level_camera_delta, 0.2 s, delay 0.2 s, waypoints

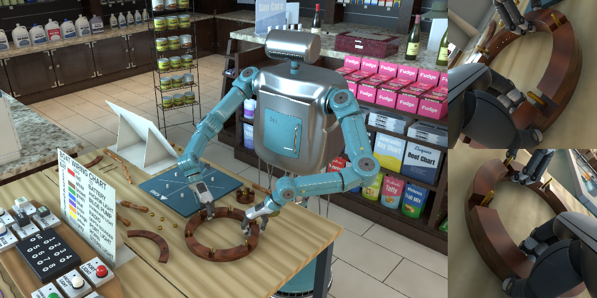R -96 971 1287, -1 100 0, 51 0 -86, 26, tips 15 28 124, 21 69 125, 4 70 125. L 92 972 1179, 0 100 0, 100 0 1, 24, tips 15 -28 124, 21 -67 125, 4 -68 125. Base. Camera 991, -1 47 88, 100 3 0

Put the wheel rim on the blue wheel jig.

R500500500501501500483t505537482i499474490m500486495 L499498500499500500485t505462482i499527489m501517493 B500499500
